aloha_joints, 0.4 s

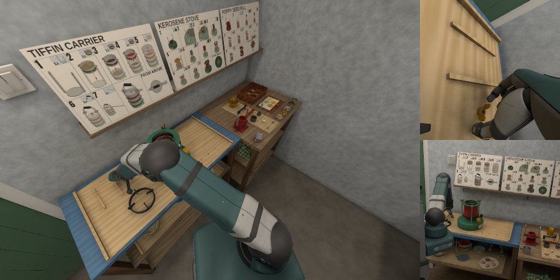R joints -54 55 85 -3 -36, 466 555 27, 40 -5 -92, 13 99 0, 29, tips 15 16 125, 15 77 125, 6 44 74. Torso joints 624. Base. Camera 17 161 773, 65 -10 -75, -15 -99 0
[-0.950, 0.958, 1.488, -0.054, -0.624, 0.30, 0.015, 0.016, 0.125, 0.015, 0.077, 0.125, 0.006, 0.044, 0.074, 0.624, 0.000, 0.000, 0.000]

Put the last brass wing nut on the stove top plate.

[-0.950, 0.957, 1.488, -0.054, -0.624, 0.18, 0.015, 0.025, 0.125, 0.015, 0.067, 0.126, 0.006, 0.044, 0.074, 0.624, 0.000, 0.000, 0.001]
